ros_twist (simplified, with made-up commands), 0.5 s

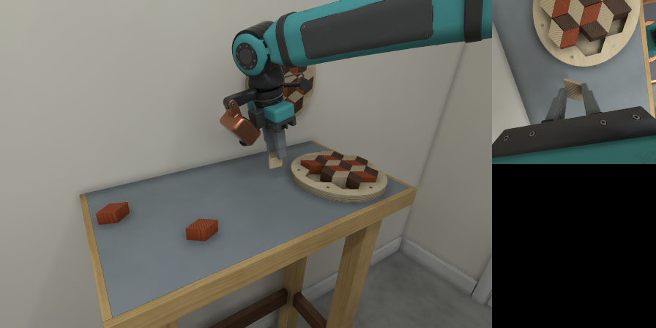R 503 206 85, 6 -24 -97, -98 -22 0, 29. Camera -51 461 342, 85 -28 -44, -30 -95 2

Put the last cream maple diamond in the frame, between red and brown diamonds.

twist: {linear: {x: -0.021, y: -0.129, z: -0.007}, angular: {x: -0.01, y: 0.00, z: -0.67}}
gripper: {position: 0.023}
